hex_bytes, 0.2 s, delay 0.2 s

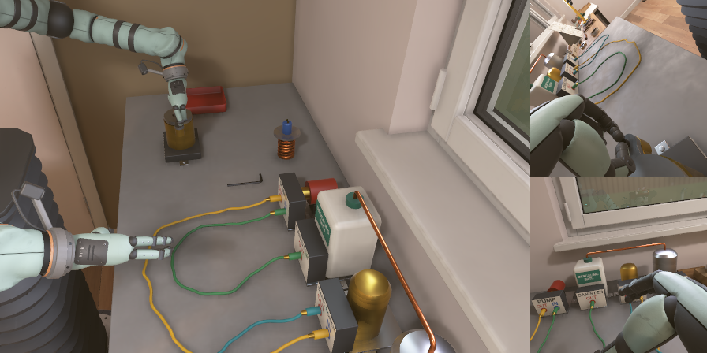R -191 506 470, 21 61 76, 97 -2 -25, 81, tips 13 -10 103, 18 89 104, 3 90 105. L -220 635 1001, 0 100 1, -35 -1 94, 0, tips 14 -31 90, 15 -47 92, 6 -37 53. Base. Camera 751, 1 63 78, 100 -1 0

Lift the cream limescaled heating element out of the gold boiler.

80080080080080080000080080080080080080080080080080D80780180A7FF2CEFE7800800800800800800800800800800800800
